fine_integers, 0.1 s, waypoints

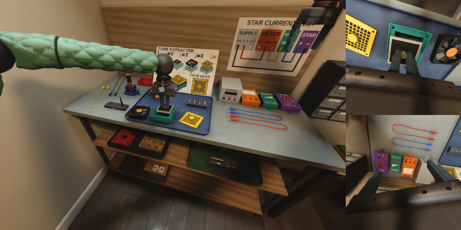R 672 -585 1147, 0 0 -100, 0 100 0, 110. L 710 -32 875, 1 0 -100, 38 93 0, 15. Camera 146 -12 1260, 78 -8 -62, -11 -99 0
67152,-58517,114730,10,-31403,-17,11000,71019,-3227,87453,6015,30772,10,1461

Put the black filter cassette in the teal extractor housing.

67265,-58561,114635,14,-31406,-7,11000,70623,-2405,87355,6001,30780,66,1017
